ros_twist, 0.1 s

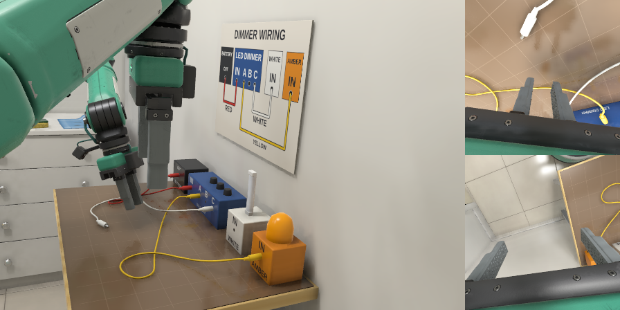R 449 -336 288, 0 0 -100, 0 100 0, 110. L 462 109 60, 29 -20 -94, 57 82 0, 26. Base. Camera 396 -806 424, 30 92 -25, 95 -29 8

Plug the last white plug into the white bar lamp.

right_twist: {linear: {x: -0.003, y: 0.005, z: 0.003}, angular: {x: 0.00, y: 0.00, z: 0.00}}
right_gripper: {position: 0.110}
left_twist: {linear: {x: -0.178, y: 0.028, z: -0.045}, angular: {x: 0.00, y: -0.02, z: -0.92}}
left_gripper: {position: 0.026}
cmd_vel: {linear: {x: 0.000, y: 0.000}, angular: {z: 0.00}}
